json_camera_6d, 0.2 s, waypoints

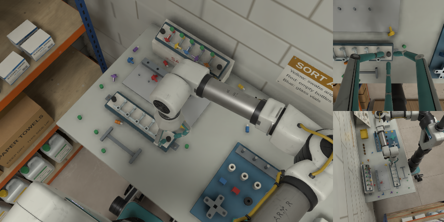R 7 78 982, 0 39 92, 40 84 -36, 32, tips 0 -22 200, 20 12 199, -20 11 199. Base. Camera 1006, 0 -38 -92
{"arm": {"position": [0.007, 0.078, 0.982], "rotation": [0.918, -0.364, 0.158, 0.397, 0.844, -0.362], "gripper": 0.032, "thumb": [0.000, -0.022, 0.200], "index": [0.020, 0.012, 0.199], "middle": [-0.020, 0.011, 0.199]}, "base": [0.000, 0.000, 0.000]}

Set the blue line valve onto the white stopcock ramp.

{"arm": {"position": [0.008, 0.074, 0.970], "rotation": [0.918, -0.364, 0.158, 0.397, 0.843, -0.363], "gripper": 0.032, "thumb": [0.000, -0.022, 0.200], "index": [0.019, 0.011, 0.199], "middle": [-0.020, 0.011, 0.199]}, "base": [0.000, 0.000, 0.000]}
